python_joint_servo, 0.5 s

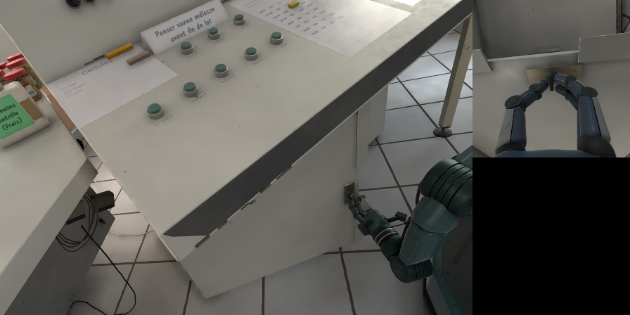R joints 33 -109 93 77 101 -92 173, 458 128 335, 91 -42 0, 3 5 -100, 8, tips 0 -11 122, 10 11 123, -10 12 123. Torso joints 179. Camera 151 626 1025, 69 -37 -62, -62 -74 -25
arm.servo_j([0.580, -1.906, 1.618, 1.338, 1.756, -1.609, 3.016])
arm.gripper.move(0.008)
arm.move_thumb(0.000, -0.011, 0.122)
arm.move_index(0.010, 0.011, 0.123)
arm.move_middle(-0.010, 0.012, 0.123)
torso.move(0.179)

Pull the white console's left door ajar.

arm.servo_j([0.496, -2.002, 1.627, 1.312, 1.933, -1.648, 3.006])
arm.gripper.move(0.067)
arm.move_thumb(0.000, -0.041, 0.122)
arm.move_index(0.010, 0.040, 0.123)
arm.move_middle(-0.010, 0.040, 0.123)
